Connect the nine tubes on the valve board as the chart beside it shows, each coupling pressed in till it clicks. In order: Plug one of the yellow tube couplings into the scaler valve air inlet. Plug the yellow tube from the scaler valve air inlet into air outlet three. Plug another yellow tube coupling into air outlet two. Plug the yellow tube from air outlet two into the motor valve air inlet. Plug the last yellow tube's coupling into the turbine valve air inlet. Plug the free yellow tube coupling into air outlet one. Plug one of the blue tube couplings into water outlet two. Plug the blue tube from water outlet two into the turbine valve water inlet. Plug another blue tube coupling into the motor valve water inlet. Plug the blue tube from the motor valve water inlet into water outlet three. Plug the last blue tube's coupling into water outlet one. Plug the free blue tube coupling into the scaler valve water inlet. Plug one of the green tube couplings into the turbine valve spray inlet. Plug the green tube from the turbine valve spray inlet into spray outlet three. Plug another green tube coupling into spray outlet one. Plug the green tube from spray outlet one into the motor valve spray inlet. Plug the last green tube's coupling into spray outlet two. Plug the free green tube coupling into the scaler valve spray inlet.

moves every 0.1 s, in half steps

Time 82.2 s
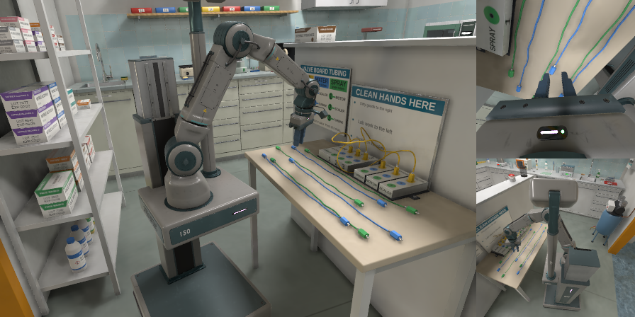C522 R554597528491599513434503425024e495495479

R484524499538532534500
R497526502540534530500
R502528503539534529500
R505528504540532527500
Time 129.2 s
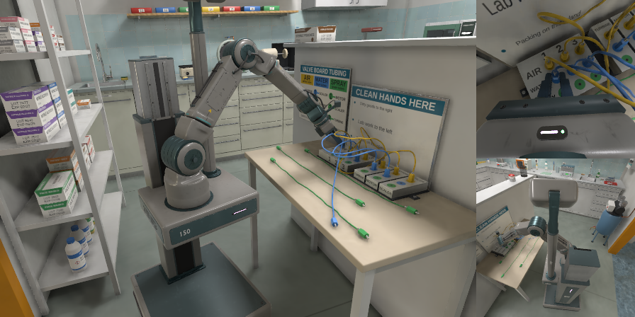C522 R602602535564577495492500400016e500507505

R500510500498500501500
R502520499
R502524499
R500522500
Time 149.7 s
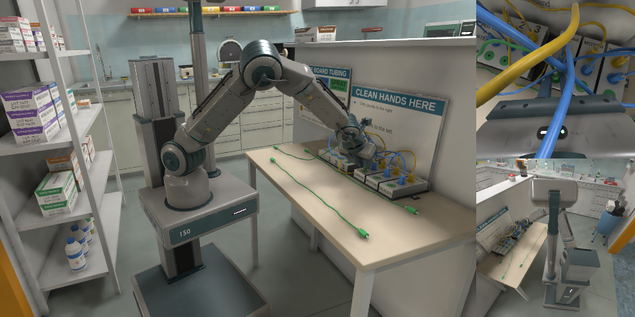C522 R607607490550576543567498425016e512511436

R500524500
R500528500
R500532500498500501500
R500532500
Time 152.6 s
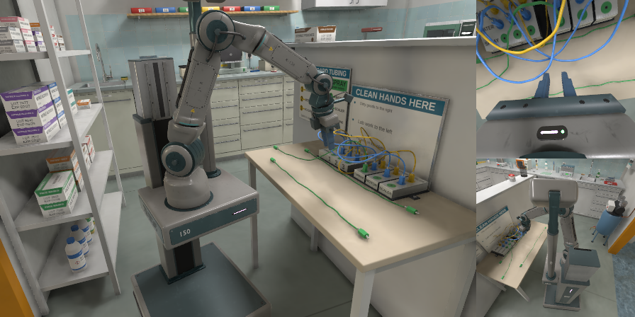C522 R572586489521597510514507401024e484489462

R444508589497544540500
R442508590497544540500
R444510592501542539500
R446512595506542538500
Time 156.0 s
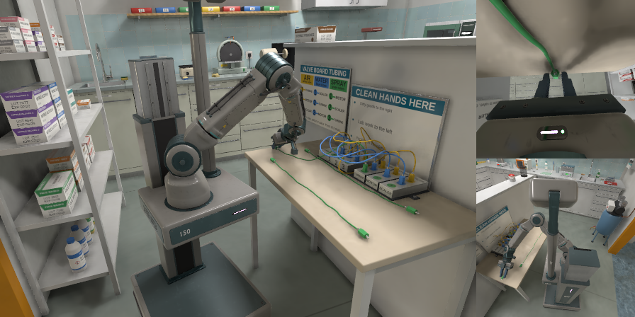C522 R537617580470564571408500461024e525520480

hold
R500500500500500500476
hold
hold
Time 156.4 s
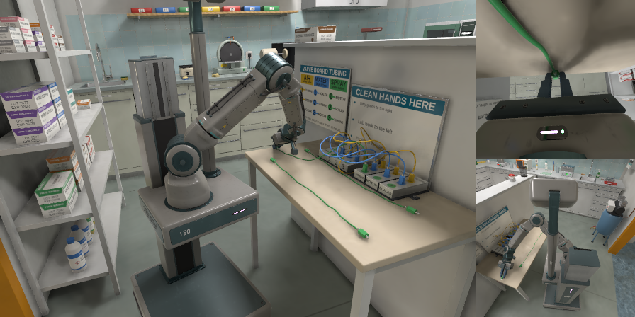C522 R537618580470564571408500461016e525520481

hold
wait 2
R502484496495496496500
R503466490487490492500
R508458477478482487500
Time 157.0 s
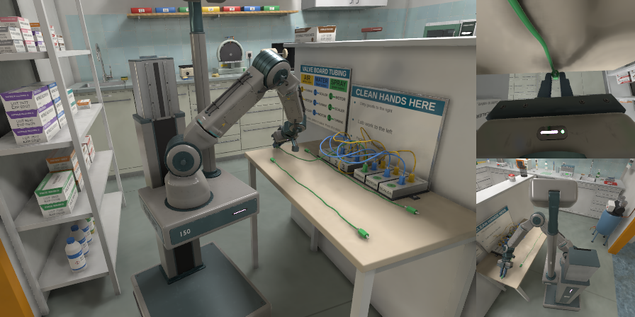C522 R538616579470566568409501459016e521516483

R513460460471478481500
R524464442468474477500
R534470428464470472500
R541476417463468470500
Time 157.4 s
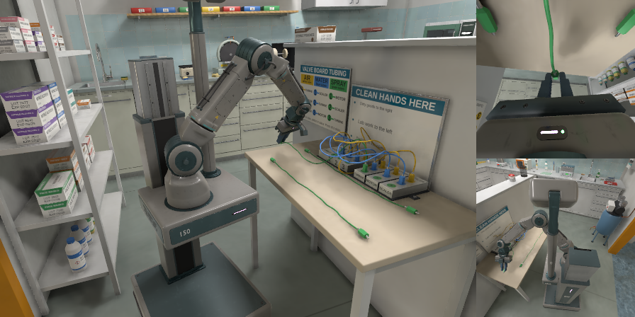C522 R542607568472585545419504441016e510507488

R544476412462468469500
R546476411462468466500
R546478411464468465500
R552482412465468463500
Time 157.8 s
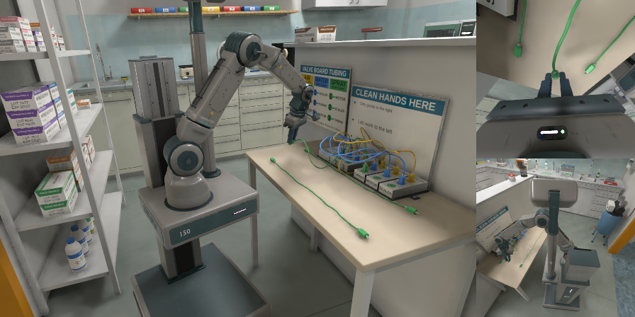C522 R552602550487598516436504423016e501501490

R559486412469470461500
R564490412473470460500
R568492414478468457500
R572494416478466454500
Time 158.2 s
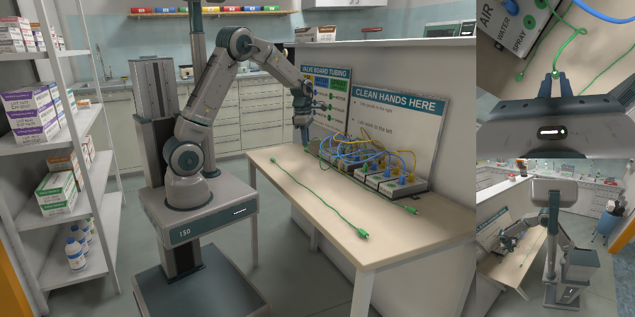C522 R564599534511599498453504412016e495497488

R574494418479468455500
R576496424482470456500
R577502433485472459500
R575506450488474464500
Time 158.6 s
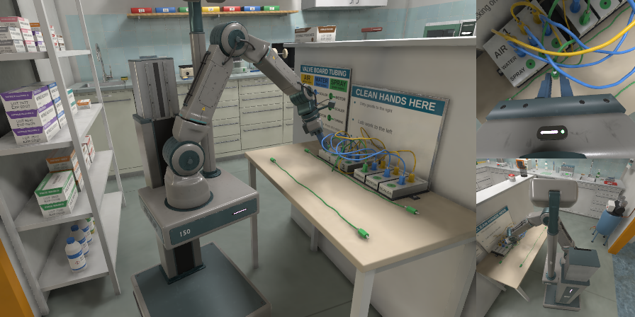C522 R582598516546588492478502403016e492495487

R574510465490478470500
R568514482493484478500
R558516492495488484500
R542514496499492488500
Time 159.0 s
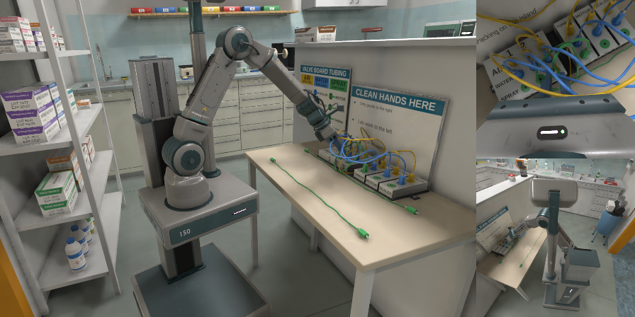C522 R596601511561579494490500400016e496499492

R527510500500494493500
R514504499
hold
hold
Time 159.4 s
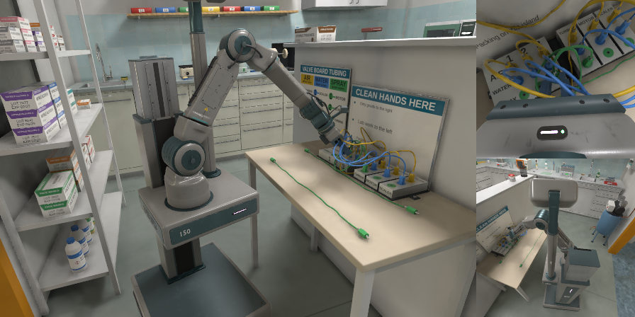C522 R600602511564577495493500400016e497501494

hold
hold
R500510500
R500520500
R500524500
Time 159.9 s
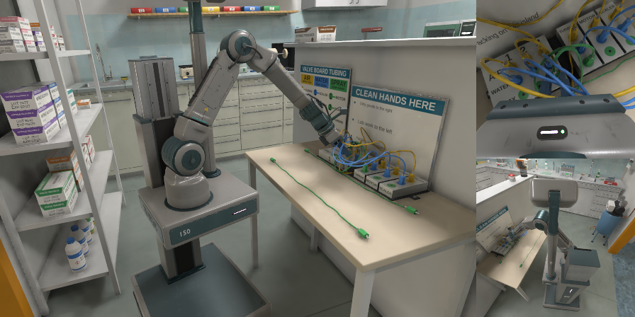C522 R600604511564577495493500400016e498501496

R500520500
R500520500
R500524500
R500528500
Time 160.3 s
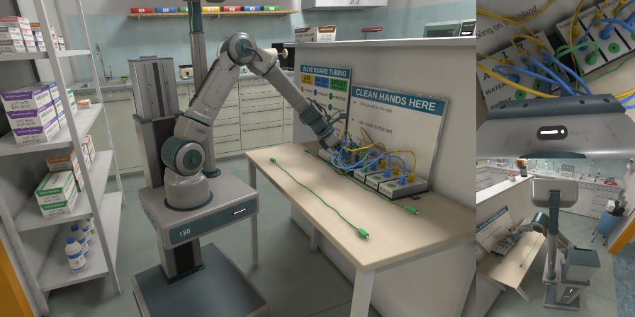C522 R600607511564576495493500400016e498504500

R500532500
R500532500
R500520500
R500510500
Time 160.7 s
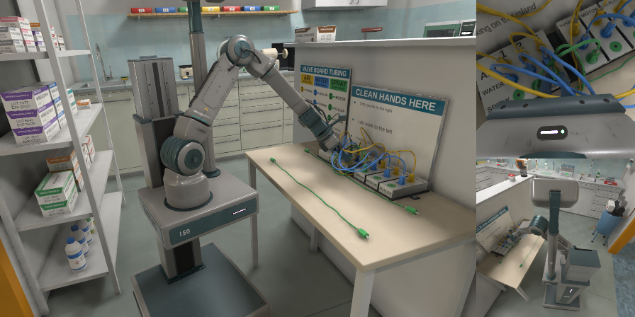C522 R600609511565575495492500400016e498505504

R500500500
R500498500500500503500
hold
hold
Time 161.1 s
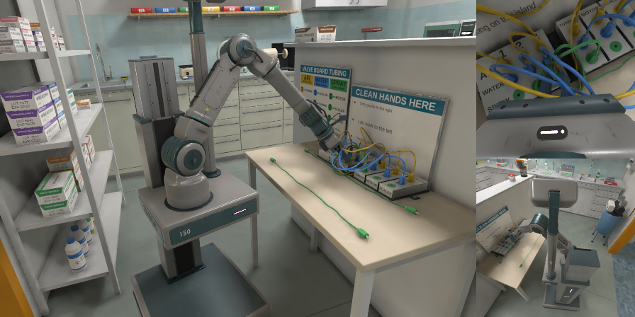C522 R600609511564577495492500400016e499504501

R500496500500500500510
R500496500500500500508
hold
hold
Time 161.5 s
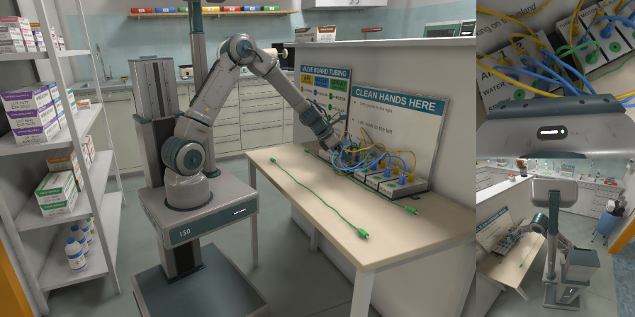C522 R600608511564577495492500400024e499504500

R497500500
R483484500
R467464502501502502500
R450442503501504504500
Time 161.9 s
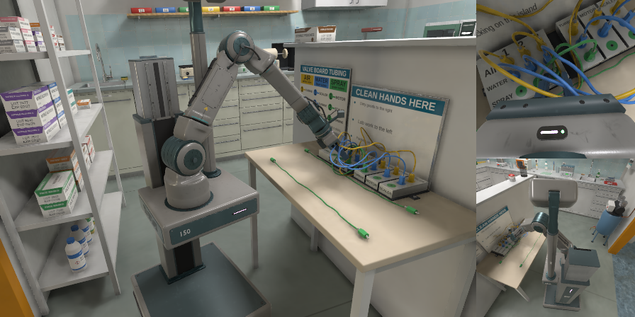C522 R596605511564577495492500400024e495501498

R438430504500506507500
R425430506502508513500
R418440506504514519500
R419458508507522527500
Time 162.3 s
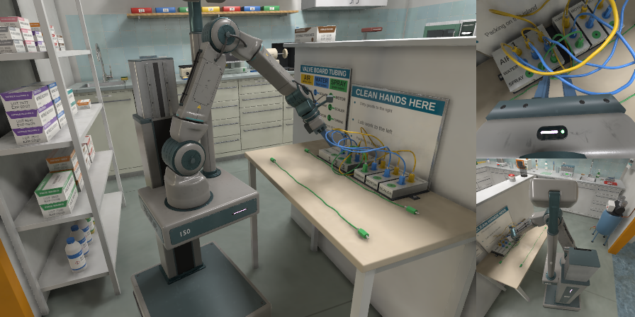C522 R582591512557582492485501401024e484491486

R422474516511526534500
R431490521517530540500
R440500527518532541500
R447506532519532543500
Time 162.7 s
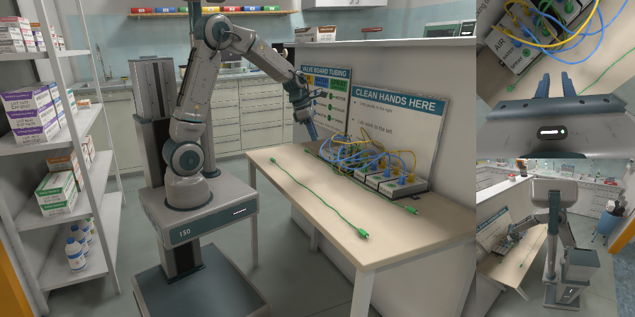C522 R567588516532594492464504407024e481490482

R451508534521532542500
R452508533523532541500
R457508537523532541500
R474512542524532539500
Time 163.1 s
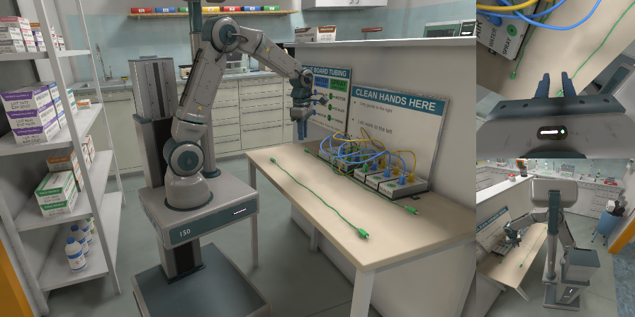C522 R556589523502600503443504418024e487492482

R494520549526532535500
R517530560531530532500
R536536568534532529500
R552540571536532528500
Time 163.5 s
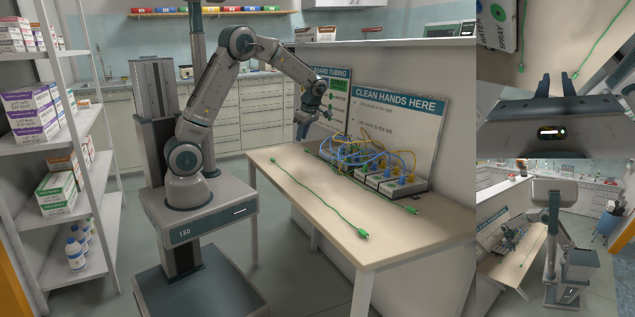C522 R559594535482595525425503434024e500499483

R559542573537532527500
R560544570538532524500
R556542565537532523500
R545538554532528519500
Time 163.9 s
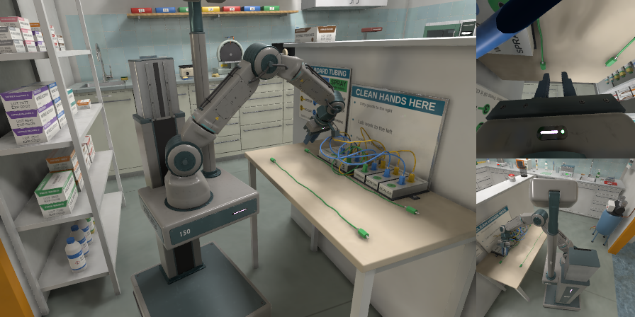C522 R570603550474580553411502454024e518513483

R534534539525522514500
R521526525519516508500
R511520512511510504500
R504510502506506501500
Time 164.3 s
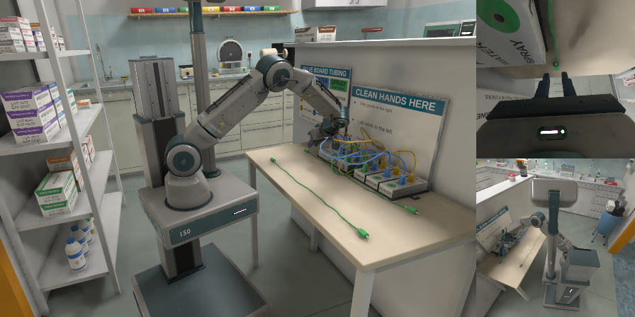C522 R575609556475570567406500465024e525521481

R500502500
hold
hold
hold
R494510509500498500500
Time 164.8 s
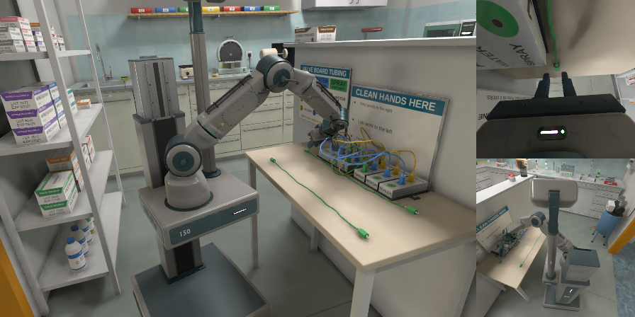C522 R575609556476569568406501466024e525521480

R489520518
R486526525
R486526525
R491524524
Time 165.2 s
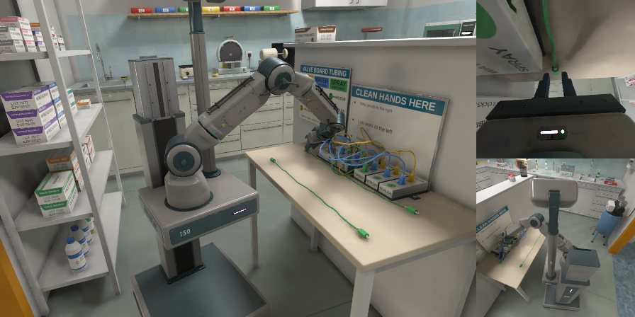C522 R573614561475569568406500465024e526523482

R492520519
R494512512
R498506507
R500502503
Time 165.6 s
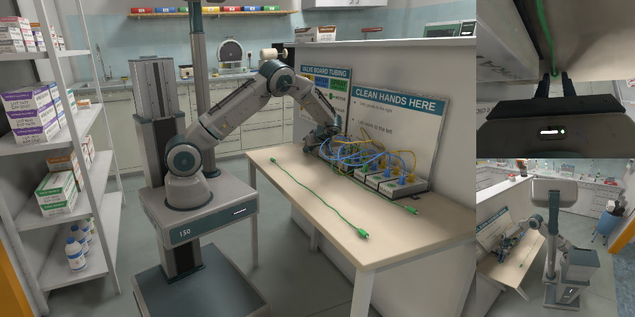C522 R572617564475569568406500465024e527525484

hold
R500500500498500501476
hold
R500500500500500500500
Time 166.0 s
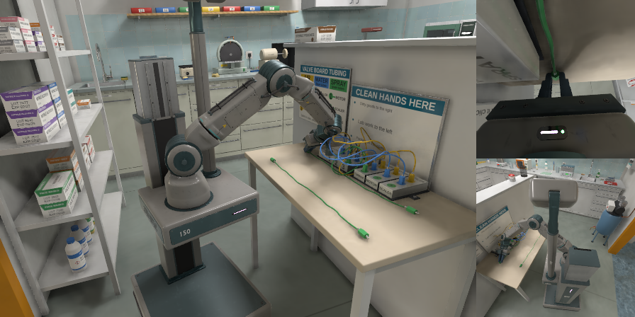C522 R572617564475570567406500465014e527525485

hold
hold
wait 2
Re504502492
Re508504481
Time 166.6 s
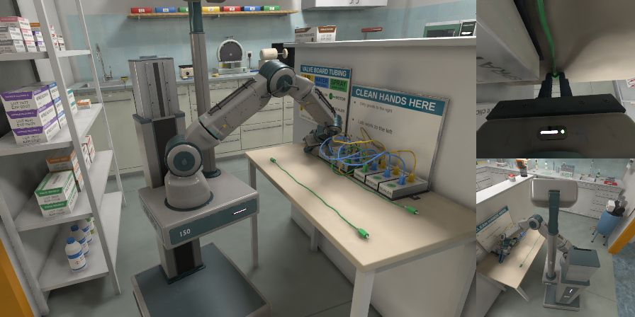C522 R572617564475570567406500465014e528525484

R499494498500498500500
R498480497493494498500e492490499
R497466492484488492500e478476514
R494458485476482485500
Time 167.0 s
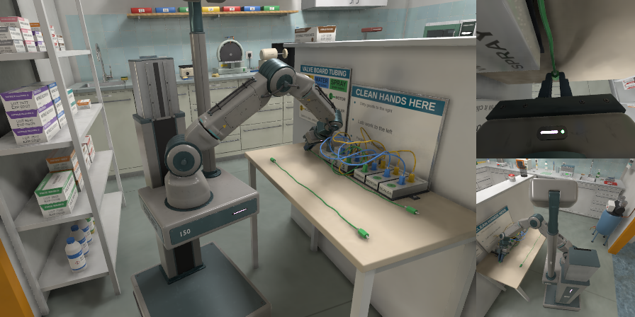C522 R571614563474574562408500461014e526523483

R491460477471476481500
R488464467467472475500
R486472461463468473500
R485474456461468471500
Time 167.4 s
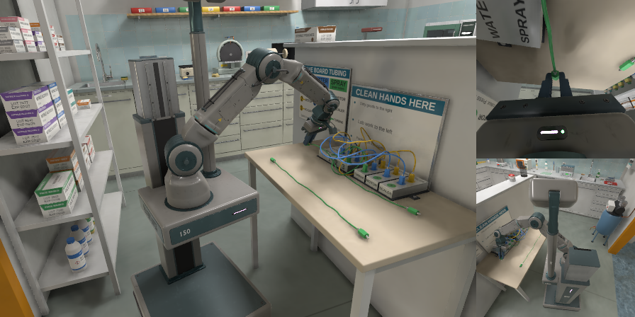C522 R569606557478590539418505443014e517514490

R487478455462468469500
R485478454462466469500
R489478456463466467500
R499480458467468465500
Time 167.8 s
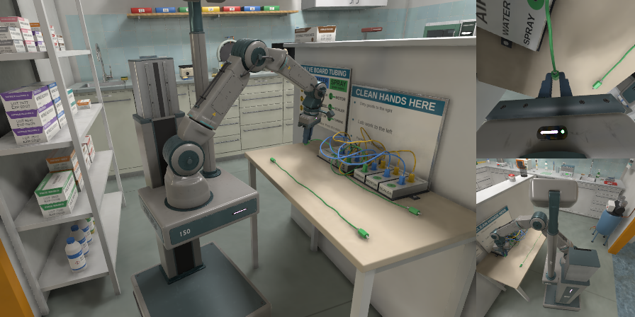C522 R567602547494599510435504424014e506506494

R507484460470468463500
R515490464473468460500
R523494468476468458500
R526494471479466455500
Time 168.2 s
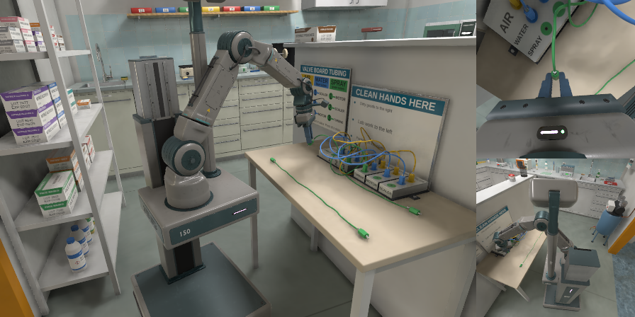C522 R570599539523597492456503410014e495500497

R529494471482468456500
R534496475483470458500
R539500479486472461500
R548506484488474467500
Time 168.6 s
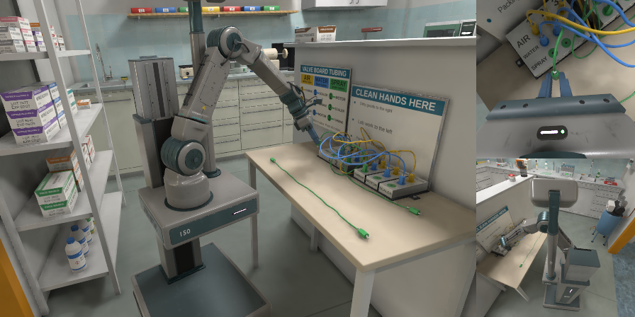C522 R577598534553584490478502402014e487497499

R556510488491480472500
R560516493495486479500
R552514496496490485500
R540510497499492488500
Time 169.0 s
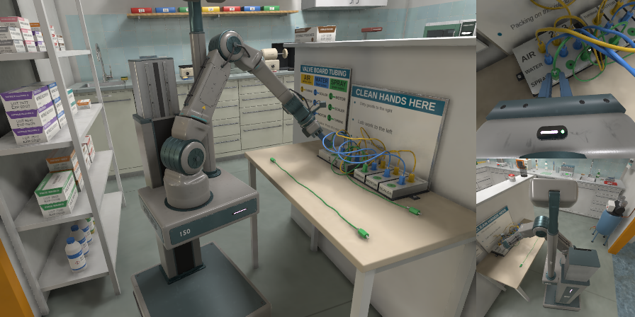C522 R589601532567574494490500400014e489501507

R524506499
R510502500500498497500
R503500498
hold
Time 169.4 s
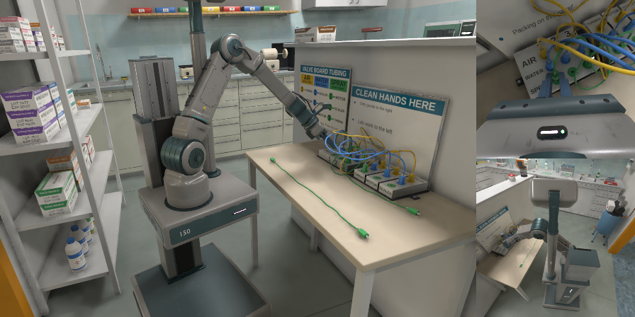C522 R592602532569572495493500400014e489503509

hold
hold
hold
hold
hold
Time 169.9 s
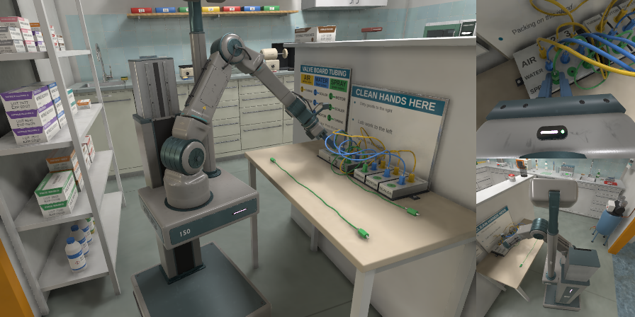C522 R592602532569572495493500400014e489503509

Re505498494
Re511496484
R500502500
R502510499
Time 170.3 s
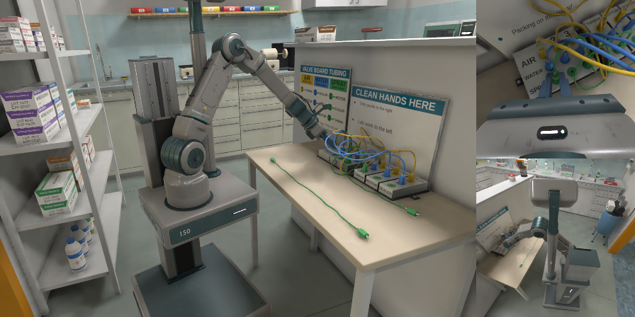C522 R592602532569572495493500400014e491503508

R502518499497500500500
R502522499
R500522500
R500522500
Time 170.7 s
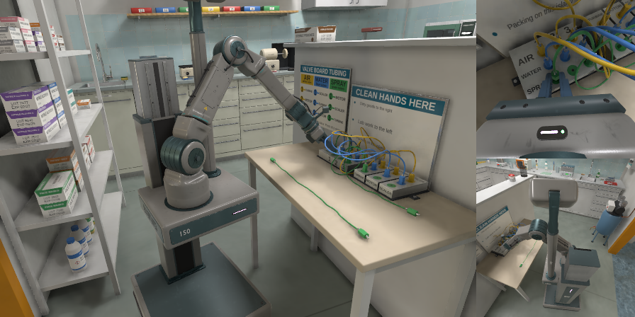C522 R593606532569572494493499400014e491505511

R498524501
R500530500
R500532500
R500530500
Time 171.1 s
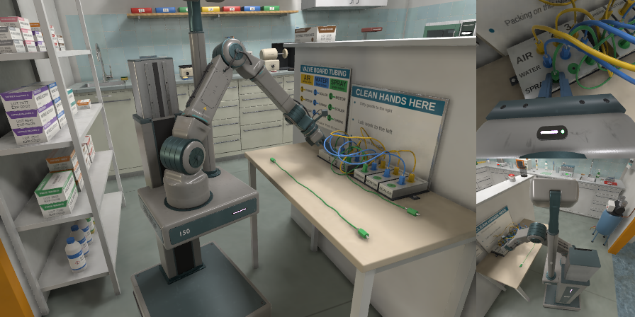C522 R593609532570571494492499400014e490508516

R500520500
R500510500
R500500500
R500498500
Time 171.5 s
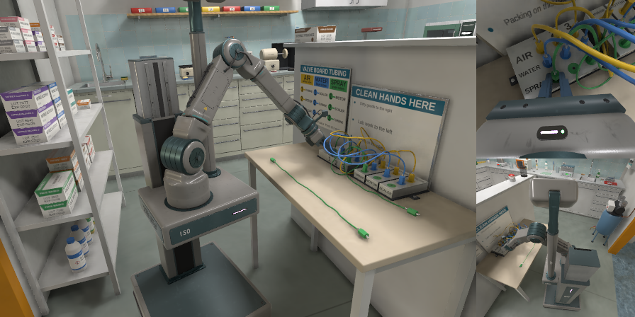C522 R593609532570571494492499400014e491507514

R500496500501500502500
hold
hold
R499498498500500500510
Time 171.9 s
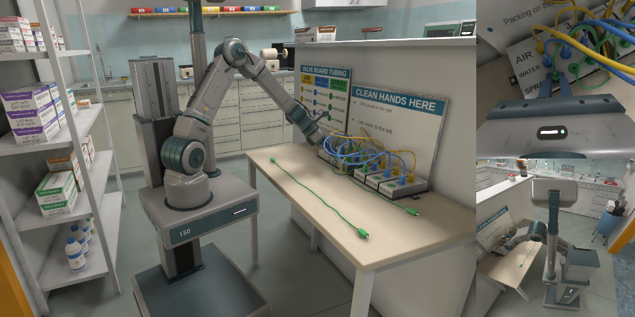C522 R593609532569572494492500400014e492507513

hold
R500498500
hold
R490490500
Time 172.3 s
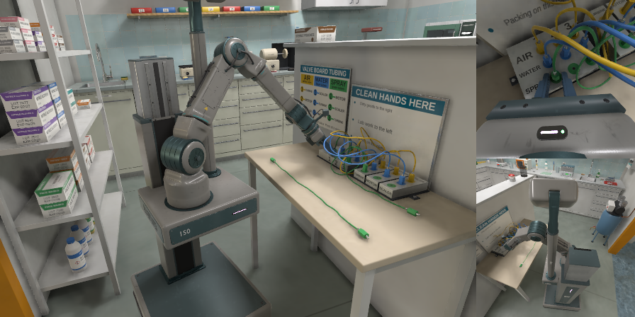C522 R593609532569572494492499400024e492507513

R473472500500498500500
R451450504501496502500e469456451
R436434508501496504500
R425426506500492507500
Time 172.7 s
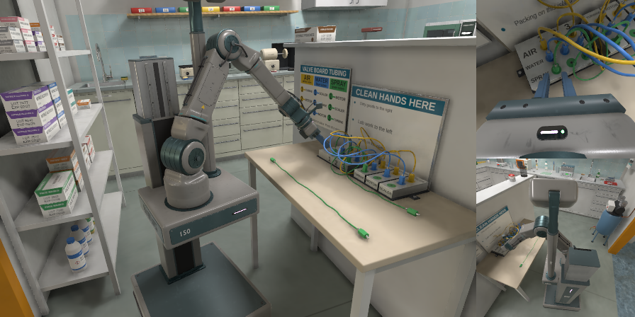C522 R584599533568573496495500400024e485498504

R416428510500486513500
R418440504498478517500
R426456495495470524500
R443474480491464529500
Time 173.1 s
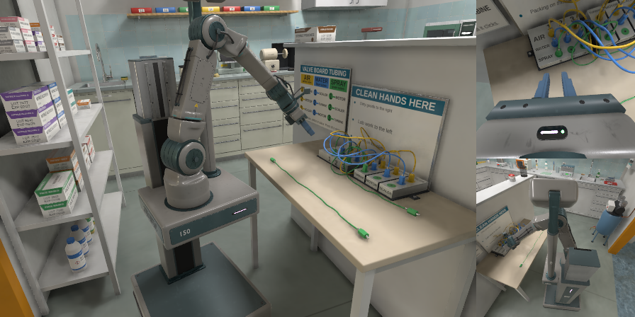C522 R567587533559580505510498401024e475489487

R464490462487462530500
R482502446484458532500
R495506429481456532500
R504506415478456531500
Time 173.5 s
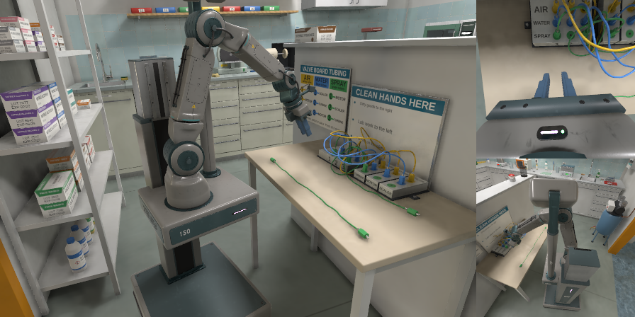C522 R562586522538592509540493408024e476487476

R506508408478456531500
R509508408478454531500
R508508407478454531500
R508506407475456531500
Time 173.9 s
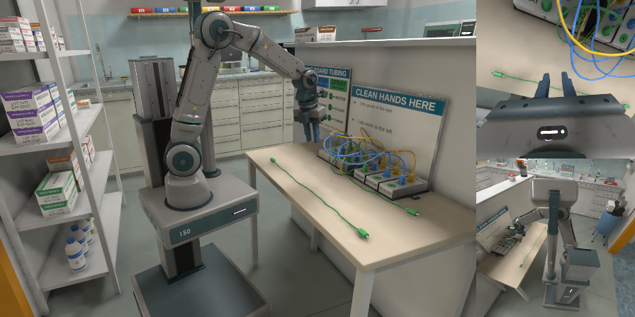C522 R564587503514599503569492428024e483489471

R512508406474456529500
R520510406475456526500
R534516408471456521500
R550522410468456517500e561532505
